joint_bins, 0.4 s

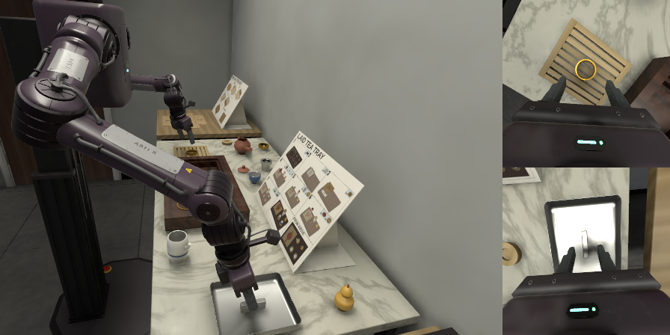R joints -18 75 -6 77 -46 -3 -109, 398 -584 53, 31 0 -95, 0 -100 0, 42. L joints -24 47 4 125 -75 -59 -51, 335 324 96, 27 15 -95, 50 -87 0, 76. Torso joints 815. Base. Camera 238 -1038 596, 27 86 -43, 96 -27 7

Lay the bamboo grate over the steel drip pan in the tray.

163 107 105 105 125 118 110 98 127 128 128 128 129 128 128 176 128 128 128 128
